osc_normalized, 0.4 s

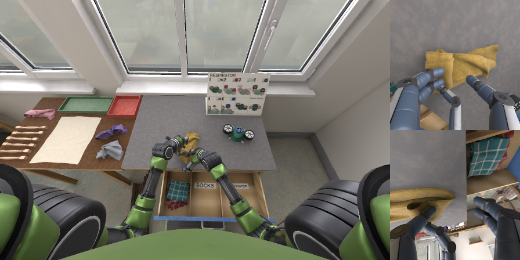R 390 59 792, -4 65 -76, -98 11 14, 70, tips 0 -44 145, 12 43 147, -12 42 147. L 475 71 821, 26 -17 -95, 78 -54 31, 40, tips 0 29 145, 12 -28 146, -12 -28 146. Base. Head 0 57. Camera 102 0 1601, 54 0 -84, 0 -100 0

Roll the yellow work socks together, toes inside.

[-0.005, -0.017, 0.062, 0.000, 0.000, 0.000, -0.11, 0.000, 0.000, 0.000, 0.000, 0.000, 0.000, 0.000, 0.000, 0.000, -0.070, 0.033, 0.032, -0.125, -0.160, -0.037, 0.57, 0.000, -0.044, -0.005, 0.000, 0.030, -0.003, 0.000, 0.031, -0.003, 0.000, 0.000, 0.000, 0.000, 0.000]
